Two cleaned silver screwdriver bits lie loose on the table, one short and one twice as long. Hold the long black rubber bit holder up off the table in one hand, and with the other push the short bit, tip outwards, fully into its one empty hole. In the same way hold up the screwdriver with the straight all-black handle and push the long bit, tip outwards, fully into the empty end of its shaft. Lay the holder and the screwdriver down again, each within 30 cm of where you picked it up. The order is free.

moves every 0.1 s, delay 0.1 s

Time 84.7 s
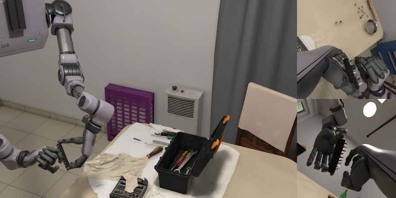C529 R419729530583539461538408489006t515531608i522561609m505544574r489540566l473537559e319713610 L421726545408540498465422552087t514507624i525400624m505410625r486413621l464413609e415682630

hold
R494502495499500501500 L504506505503497499500t502486503i499514502
R486504490498501503500 L510512511506493498500t502488503i499513502m500500499
R477506483497502505500 L518520519510488496500t502489502
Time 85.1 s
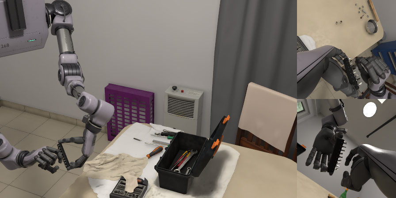C529 R417729529583540460539408490006t515531608i522561609m505544574r489540566l473537559e317713609 L423728546409541496462421548087t513508624i525400624m505411625r486413621l464413609e415684632

R472507479497501507500 L526525527514484494500t501488502
R473507480499499508500 L534527534517479493500t501484502i499514501
R479506485502498509500 L538526539518476491500t501485503
R489506492506496509500 L540525545518473489500t501487503i499513502
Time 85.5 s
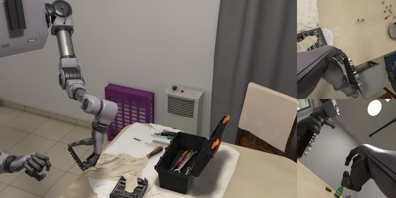C529 R405733521578547460549413492006t515531608i522561609m505544574r489540566l473537559e310712604 L436739558417552482445418517087t513507624i525400624m505410624r486413621l464413609e414693640

R498505499510495509500 L538520545516473488500t501489503i499512502
R502502500513497510500 L537518549516472488500t502490502m500499501
R501501498514499511500 L533517551515473488500t502487502m500500501
R498499496515502511500 L528518553515474488500t502484503i499514502
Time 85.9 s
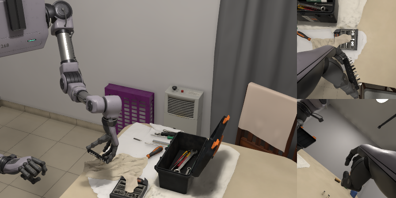C529 R404735520572563473561423482006t515531608i522561609m505544574r489540566l473537559e313712604 L453748578438571466434430473088t513508624i525400624m505410625r486413621l464413609e411703651

R494496492515506511500 L524519554514475489500t501484503m500501500
R492493489515510510500 L521520557514477489500t501486503
R490491487514513509500 L516521557514479490500
R487487484513516508500 L511523557514481490500
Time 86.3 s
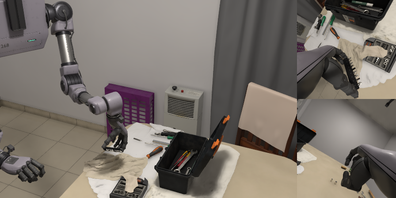C529 R401733517560578483568439460006t515531608i522561609m505544574r489540566l473537559e317711604 L464757602464587465440450437087t513507624i525400624m505410625r486413621l464413609e408710664

R485483483512519507500 L508524558514483491500t501484503
R485481484510520505500 L504524558514485492500t501483503i499515502m500501500
R486482486508519503500 L503523558514486492500
R489485489506515502500 L500523557514488492500
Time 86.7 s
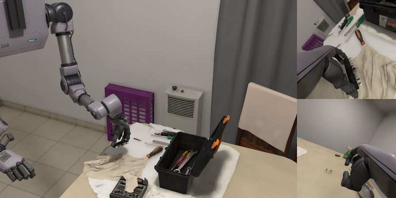C529 R394726510548586482558454433006t515531608i522561609m505544574r489540566l473537559e322711605 L468768628484596477454473415087t513507624i525400624m505410625r486413621l464413609e405715677

R492490493503510501500 L498522554513490492500
R496494496501506501500 L497525547511491494500t502484503i499516502
L498526536509493495500
R501500500500500500500 L499526522506496497500
